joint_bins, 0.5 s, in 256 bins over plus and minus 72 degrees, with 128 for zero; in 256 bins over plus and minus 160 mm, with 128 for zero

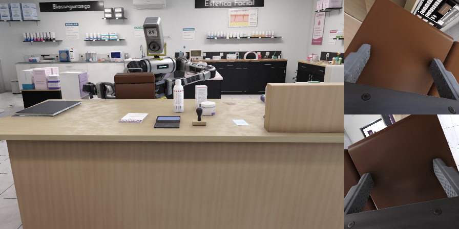R joints -52 6 87 110 -38 103 24, 82 -423 979, 82 57 -8, -18 12 -98, 91. L joints 80 20 -106 122 -33 -9 -148, 254 -176 978, -11 -98 -15, 25 -17 95, 90. Torso joints 370. Camera 1740 -1332 1305, -73 63 -26, 66 75 -2

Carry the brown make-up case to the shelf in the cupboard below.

128 128 128 128 128 128 128 211 127 128 128 128 129 128 127 208 92
